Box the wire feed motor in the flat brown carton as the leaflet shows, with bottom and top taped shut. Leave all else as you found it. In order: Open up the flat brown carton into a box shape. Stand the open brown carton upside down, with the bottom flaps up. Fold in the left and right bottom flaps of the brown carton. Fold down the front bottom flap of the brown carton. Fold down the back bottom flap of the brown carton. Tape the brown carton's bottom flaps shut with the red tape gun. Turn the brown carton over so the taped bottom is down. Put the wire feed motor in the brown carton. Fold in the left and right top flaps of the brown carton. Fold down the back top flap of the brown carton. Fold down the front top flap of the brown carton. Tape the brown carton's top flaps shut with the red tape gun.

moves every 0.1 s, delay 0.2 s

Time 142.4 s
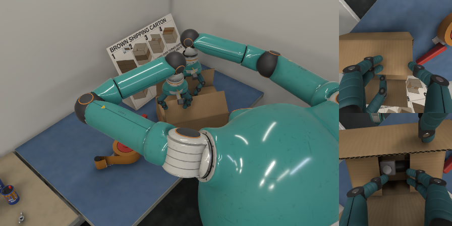C543 R521702497503599488403500474030t500480642i512527645m488528646e590655481 L507699473502598522402506482054t500536645i512464647m488465647e444654420

R501481501498478510500
R501480500498473513500
R501481501499471514500
R500482504500470514500
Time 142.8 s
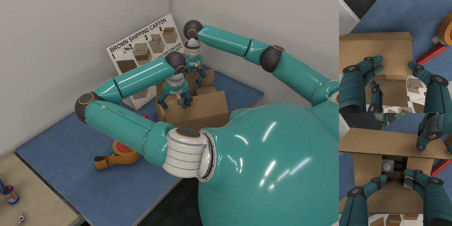C543 R522693497495599486413489451042t500470645i512529646m488529647e595652483 L507699473502598522402506482054t500536645i512464647m488465647e444654420

R498484509501470514500i500501500
R496487512502470515500 Lt500503501
R496491516503470516500
R495496519504471516500
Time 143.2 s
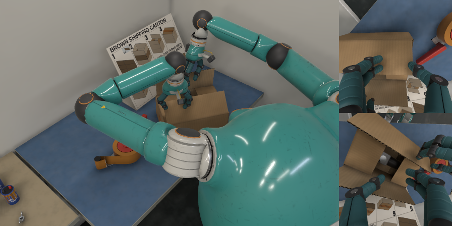C543 R521685499482597481447475419044t500468646i512530646m488530647e599651485 L507699473502598522402506482054t500536645i512464647m488465647e444654420

R495498520506471516500
R494499520507471517500 Lt500503500
R494500520508472517500
R494501520509474516500
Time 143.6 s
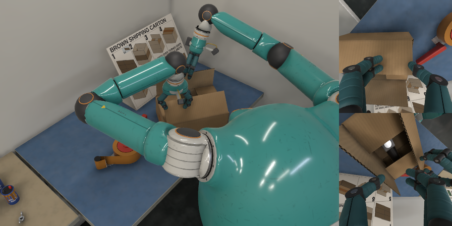C543 R519683507468592477493474404045t500468646i512530646m488530647e599652485 L507699473502598522402506482054t500536646i512464647m488465647e444654420

R494501520507480513500
R494502518505487509500
R496506511503493505500
R498509504
